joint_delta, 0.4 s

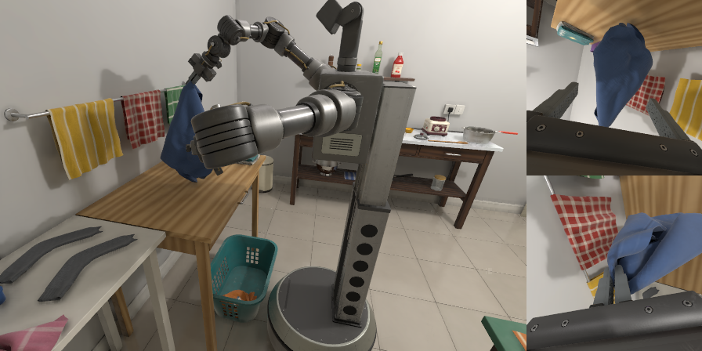R joints 128 11 -111 84 -68 -5 75, 696 -108 597, 71 -1 -71, -71 2 -71, 5. L joints 92 60 -115 126 2 -9 79, 524 149 402, 49 -80 -34, 85 52 0, 110. Torso joints 794. Base. Camera 129 993 714, 18 -89 -42, -98 -21 2

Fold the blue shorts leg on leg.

R500500500502500498502495 L503500500501495499503500 B500500500
